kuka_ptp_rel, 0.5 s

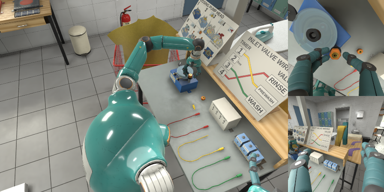R joints 11 63 65 132 99 -66 94, 376 -366 428, 88 47 -7, 48 -88 4, 126, tips 0 -75 146, 12 74 147, -12 74 147. L joints 93 77 -71 85 -82 91 -20, 529 362 139, 0 1 -100, 65 -76 -1, 33, tips 0 26 145, 12 -24 146, -12 -25 146. Torso joints 458. Base. Camera -79 -435 1050, 21 61 -76, 94 -34 -1

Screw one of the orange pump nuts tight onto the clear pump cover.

L: PTP_REL {A1 0.00, A2 0.22, A3 -0.20, A4 -0.15, A5 0.25, A6 -0.35, A7 55.03}
